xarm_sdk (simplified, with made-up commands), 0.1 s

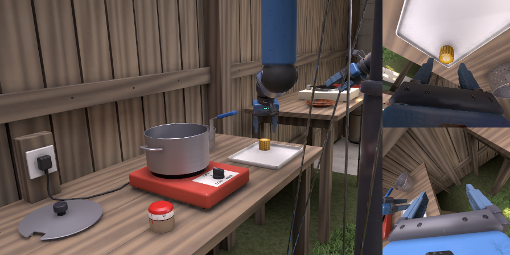R 463 -296 233, 69 44 -57, 30 -90 -32, 94. L 424 67 95, 28 -12 -95, 40 92 0, 61. Base. Camera -745 715 423, 94 -27 -23, -29 -96 -6
right.set_servo_cartesian([462.9, -296.2, 232.9, -150.7, -49.2, -4.3])
right.set_gripper_position(850)
left.set_servo_cartesian([423.9, 66.9, 94.8, 179.9, 17.7, 156.6])
left.set_gripper_position(554)
base.move(0.0, 0.0, 0.0)

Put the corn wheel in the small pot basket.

right.set_servo_cartesian([462.9, -296.3, 232.9, -150.7, -49.2, -4.3])
left.set_servo_cartesian([430.7, 63.9, 74.6, 180.0, 17.2, 156.7])
base.move(0.1, -0.1, 0.0)
